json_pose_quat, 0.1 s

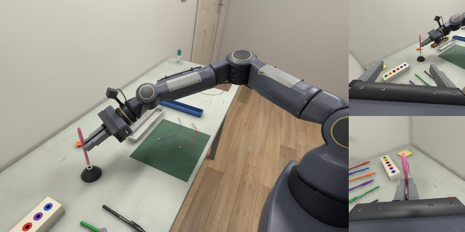R 673 16 131, 42 80 -44, 89 -46 0, 7. L 460 260 245, 82 -49 -28, -56 -79 -24, 110. Camera 297 292 561, 31 -74 -60, -90 -43 7
{"right": {"position": [0.673, 0.016, 0.131], "rotation": [0.274, -0.726, -0.440, -0.453], "gripper": 0.007}, "left": {"position": [0.460, 0.260, 0.245], "rotation": [0.085, 0.738, -0.310, 0.593], "gripper": 0.110}}

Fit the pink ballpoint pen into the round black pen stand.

{"right": {"position": [0.674, 0.015, 0.128], "gripper": 0.000}, "left": {"rotation": [0.085, 0.738, -0.310, 0.594]}}
